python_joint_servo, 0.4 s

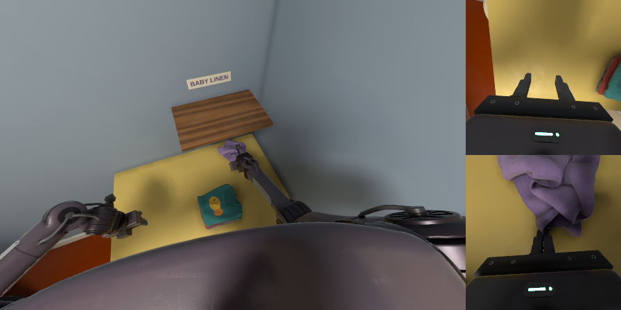R joints 17 -3 -13 51 0 -46 5, 575 -122 16, 37 6 -93, 16 -99 0, 2. L joints -25 63 -3 117 -67 -38 116, 299 349 162, 9 2 -100, 24 -97 0, 50. Torso joints 944. Base. Camera 124 -10 842, 54 -10 -83, -18 -98 0
right.servo_j([0.297, -0.044, -0.230, 0.889, 0.000, -0.802, 0.081])
right.gripper.move(0.002)
left.servo_j([-0.442, 1.096, -0.058, 2.036, -1.174, -0.665, 2.029])
left.gripper.move(0.050)
torso.move(0.944)
base.move(0.000, 0.000, 0.000)

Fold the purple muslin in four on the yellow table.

right.servo_j([0.257, -0.033, -0.232, 0.963, 0.001, -0.831, 0.080])
right.gripper.move(0.000)
left.servo_j([-0.444, 1.096, -0.057, 2.038, -1.173, -0.665, 2.029])
